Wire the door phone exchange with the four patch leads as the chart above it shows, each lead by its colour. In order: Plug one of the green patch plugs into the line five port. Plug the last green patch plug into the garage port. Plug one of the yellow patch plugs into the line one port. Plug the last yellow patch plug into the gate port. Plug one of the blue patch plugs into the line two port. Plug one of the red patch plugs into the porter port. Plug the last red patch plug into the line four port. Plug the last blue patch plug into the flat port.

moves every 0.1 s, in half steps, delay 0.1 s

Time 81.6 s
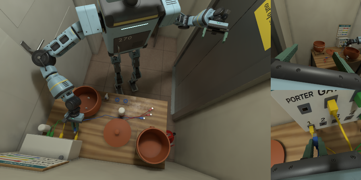C567 R411753274490575434401500515015e383679371 L635653399459506409411519541110e626706493

R469522475
R486510486
hold
hold
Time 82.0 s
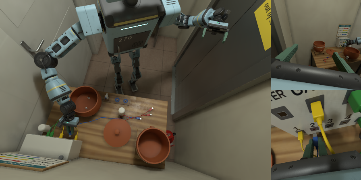C567 R407756271490575434401500515015e384680370 L635653399459506409411520541110e626706493

hold
R496498488
R492498477
R493498478
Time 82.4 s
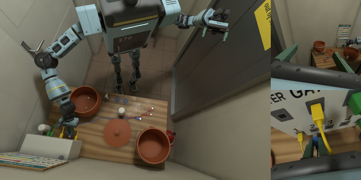C567 R406756269490575434401500515015e385681369 L635653399459506409411520541110e626706493

R496498481
R499498480
R496502477
R496502473498500499500
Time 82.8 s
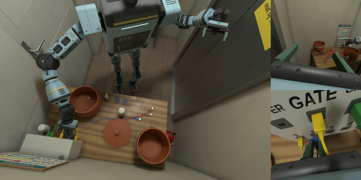C567 R405755266490575435401500515015e387682367 L635653400459506409411520541110e626706493

R495502470e517502483
R493502467
R495502470
R497502486
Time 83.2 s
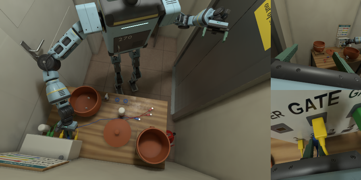C567 R405755264490575435401500515015e389682366 L635653400459506409411520541110e626706493

R499502497
R499502502
R500502504
hold
